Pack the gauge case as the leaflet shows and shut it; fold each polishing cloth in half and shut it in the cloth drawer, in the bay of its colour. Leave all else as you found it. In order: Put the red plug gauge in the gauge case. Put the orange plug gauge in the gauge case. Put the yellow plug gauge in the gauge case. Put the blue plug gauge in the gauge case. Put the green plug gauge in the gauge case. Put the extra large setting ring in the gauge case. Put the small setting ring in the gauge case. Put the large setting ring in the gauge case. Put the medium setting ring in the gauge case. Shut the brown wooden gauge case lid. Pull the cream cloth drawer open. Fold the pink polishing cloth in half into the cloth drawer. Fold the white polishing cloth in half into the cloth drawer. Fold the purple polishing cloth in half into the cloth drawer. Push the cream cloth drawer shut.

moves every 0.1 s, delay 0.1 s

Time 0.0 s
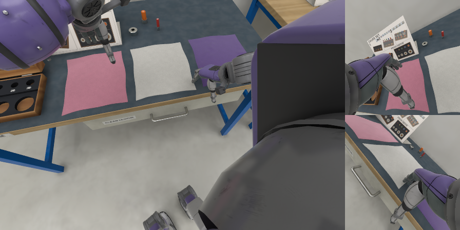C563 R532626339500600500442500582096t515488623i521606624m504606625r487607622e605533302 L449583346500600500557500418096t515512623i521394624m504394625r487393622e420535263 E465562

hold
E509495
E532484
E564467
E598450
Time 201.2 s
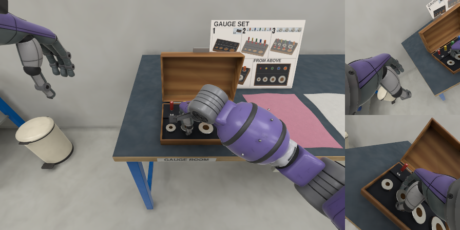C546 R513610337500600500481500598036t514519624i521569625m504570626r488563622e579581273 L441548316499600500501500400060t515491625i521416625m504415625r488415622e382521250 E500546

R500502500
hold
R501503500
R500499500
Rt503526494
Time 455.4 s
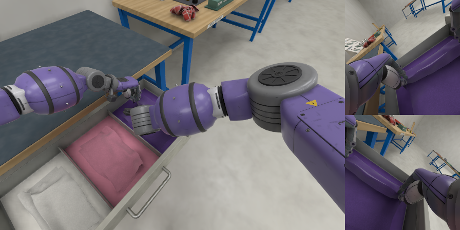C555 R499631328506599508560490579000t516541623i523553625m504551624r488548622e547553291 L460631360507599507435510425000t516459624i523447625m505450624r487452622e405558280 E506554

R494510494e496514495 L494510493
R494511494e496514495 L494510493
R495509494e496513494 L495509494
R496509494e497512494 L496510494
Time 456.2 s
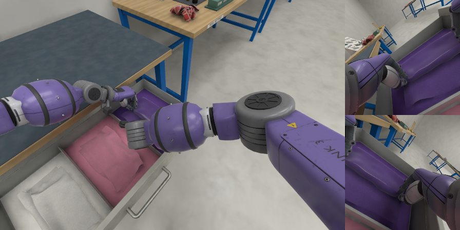C555 R495639322506599508560490579000t516541623i523553625m504551624r488548622e545563287 L456638355507599508435511425000t516459624i523447625m505450624r487452622e403560277 E506554

hold
hold
hold
R500499500 L499499499499500501500
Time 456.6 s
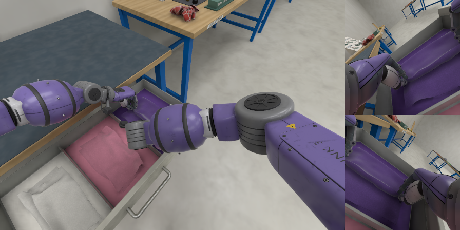C555 R495639323506599508560490579000t516541623i523553625m504551624r488548622e545564287 L456639355507599508435511425000t516459624i523447625m505450624r487452622e403560277 E506554

R500497500e503503499 L499497499
R499495499499500501500e505505498 L499496499499500501500
R498495498498500502500e506504498 L499495498498500502500
R498495497498500502500 L498495497498500502500
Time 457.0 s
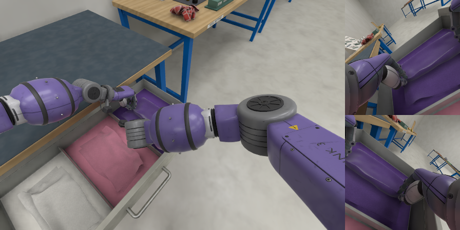C555 R495637322505600507560491579000t516541623i523553625m504551624r488548622e546565286 L455638354505600507435509425000t516459624i523447625m505450624r487452622e402559277 E506554

R497496496497500502500 L497497496498500502500
R496498496 L496498496498500502500
R496500496498500501500 L496499495497500502500
R495501494498500502500 L495500494497500502500
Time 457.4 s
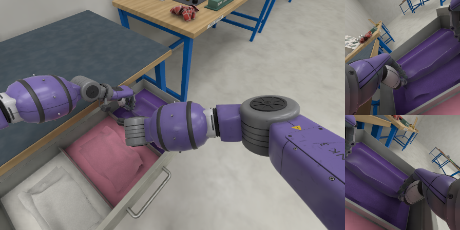C555 R493636320503600504560495580000t516541623i523553625m504551624r488548622e547565286 L454636352502600503435504424000t516459624i523447625m505450624r487452622e401558277 E506554

R494501493498501502500 L495500493498500502500e496494499
R494501493498501502500 L495501493498500502500
R494500494498500502500e499506497 L495501494498500501500
R496501495498500501500e500506497 L495501495498500501500t502477490
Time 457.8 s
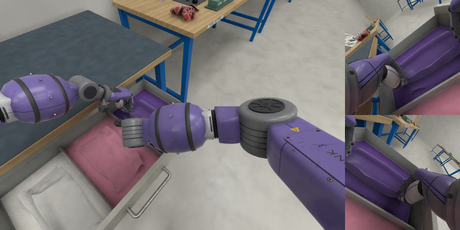C555 R491637317500600500561500579000t516541623i523553625m504551624r488548622e546566286 L451637350499600500435500424000t516459624i523447625m505450624r487452622e400556276 E506554

R498501497e500504498 L497501497
R499501499e500504498 L499501499
Re501505497 L500502500t502477489r500501500
R501502500 L500503500
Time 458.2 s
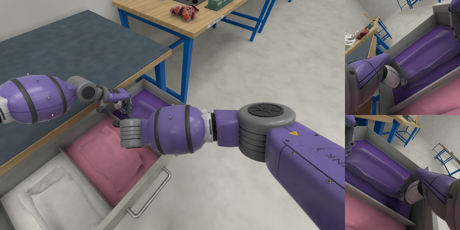C555 R490637316499600499561501579000t516541623i523553625m504551624r488548622e546568284 L450637348499600499435498424000t516458624i523447626m505450624r487452622e399555275 E506554

R501503501 L501504501
R501504501 L501504501
R501505501 L502504502
R502505502 L502505503
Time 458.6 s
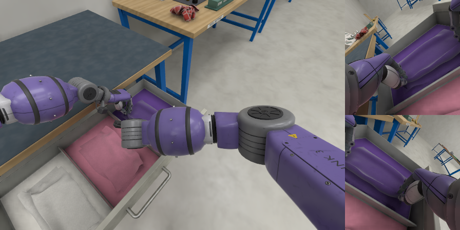C555 R490638316499600499561501579000t516541623i523553625m504551624r488548622e546569284 L450638349499600499435498424000t516458624i523447626m505450624r487453622e400556276 E506554

R502505503 L502505503
L502503502
R501501501
hold
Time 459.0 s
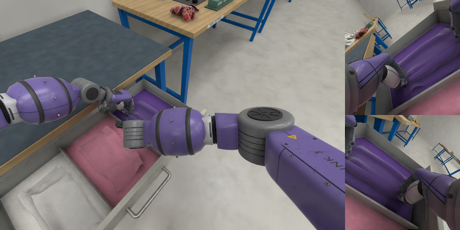C555 R491640317499600499561501579000t516541623i523553625m504551624r488548622e546570283 L451640350499600499435498424000t516458624i523447626m505450624r487453622e401557277 E506554

hold
R500501500t502521491 Lt502478490
Rt501513495i498493497m500501500r499506500 L499500499t501487494i497508496m500499499r500494500
R499501500499500501500t500495500i499507500m500511501r499513500 Lt499504499i498494499m499488501r499484501
R499500499t499484501i499516500m500517501r500516500 L499500500t499517501i498484500m500485501r499480501
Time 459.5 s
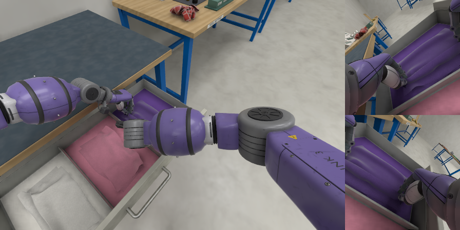C555 R491640317499600499561501579000t515541623i522554625m504553624r487551622e546570283 L451640350499600499435498424000t516458623i522446625m504448624r487450622e401557277 E506554

Rt500481501i499517500m500515501r500518500 Lt500520501i499484500m500485501r500483500
R499499500i499512500m500510501r501511500 L500499500m500489500r501490499
R499498501t500494500i499504500 L500498500t500506500i500496500m500494500
R500497500 L500496500
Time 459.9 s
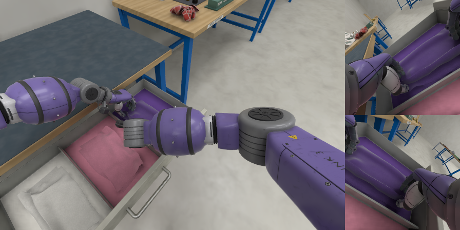C555 R490640317499600498561502579032t515523624i521571625m504570625r488570622e546570283 L451639349499600499435498424032t515477624i521429625m504431625r487430622e401557277 E506554

R500496500 L501496500
R500496500 L501496500
hold
hold
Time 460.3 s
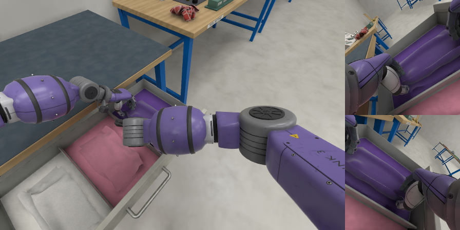C555 R490638317499600498561502579033t515523624i521571625m504571625r488570622e547569284 L451638349499600499435498424033t515477624i521429625m504429625r487429622e400556276 E506554

hold
R500499500 L500499500499500501500
R500499500499500501500
R500497500498500502500 L500497500498500502500
R500496500497500502500 L500496499497500503500
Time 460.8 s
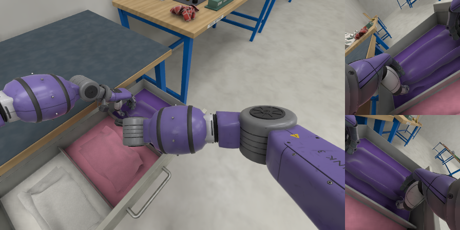C555 R490638317498600498561503579033t515523624i521571625m504571625r488570622e547569284 L451638349498600498435497424033t515477624i521429625m504429625r487429622e400556277 E506554

R500495500496500503500 L500494499496500503500
R499493499496500504500 L499494499496500504500
R499492499495500504500 L500492499495499505500
R500491499494500504500 L500491499494500505500
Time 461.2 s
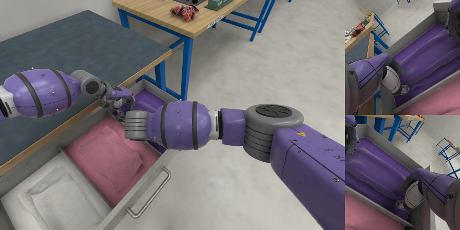C555 R490635317493599492561510579033t515523624i521571625m504571625r488570622e549568284 L451635349493599492435490425033t515477624i521429625m504429625r487429622e401554278 E506554

R500491499493500505500 L500490500493500505500
R499490499493500506500 L500490500493500506500
R500494500495500504500 L500493500495500504500
R500498500
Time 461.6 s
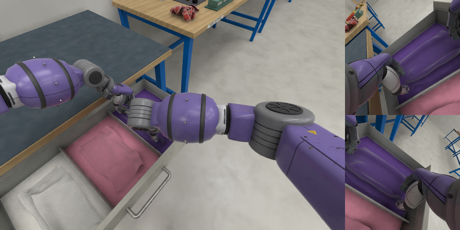C555 R490631316486598483560522577033t515523624i521571625m504571625r488570622e553567285 L451631348485597483437477426033t515477624i521429625m504429625r487429622e404552282 E506554

hold
hold
R502501503 L502501502501500500500
R504501505501500499500e501495502 L504502504502500499500
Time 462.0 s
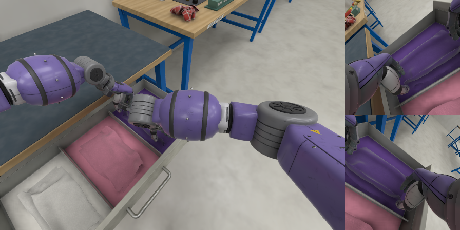C555 R489631316485597481559524577033t515523624i521571625m504571625r488570622e554567285 L450630348484597481437475426033t515477624i521429625m504429625r487429622e404552282 E506554

R506501507503500497500 L506502507503500497500
R508502509504500496500 L508502509504500496500
R510502511505500496500 L509503511505500496500
R510502511506500496500 L509503512506500496500
